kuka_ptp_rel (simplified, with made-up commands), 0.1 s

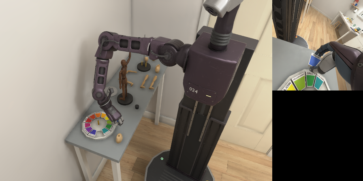R joints 14 87 -74 94 137 -39 -114, 198 -378 85, -14 -4 -99, 17 98 -7, 37, tips 13 12 104, 20 62 105, 5 61 106, -8 36 48, -18 35 43. Torso joints 824. Base. Camera 789 117 1042, -61 -39 -69, -54 84 0

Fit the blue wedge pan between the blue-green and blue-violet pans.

PTP_REL {A1 0.53, A2 -2.69, A3 1.13, A4 -6.51, A5 3.50, A6 -2.61, A7 0.98}
GRIP(21.9)
